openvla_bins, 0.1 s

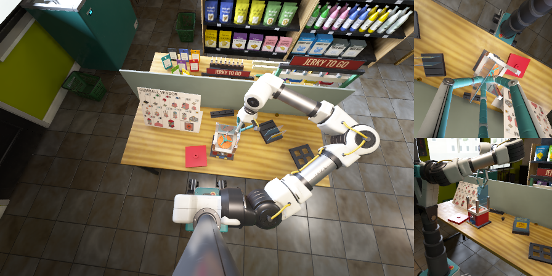R 179 -43 842, -3 39 92, -99 -16 4, 0, tips 0 -6 198, 3 3 199, -4 3 199. Base. Camera 1126, 0 -36 -93

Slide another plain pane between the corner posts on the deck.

128 128 129 128 128 128 64 128 128 128 128 128 128 128 128 128 128 128 128
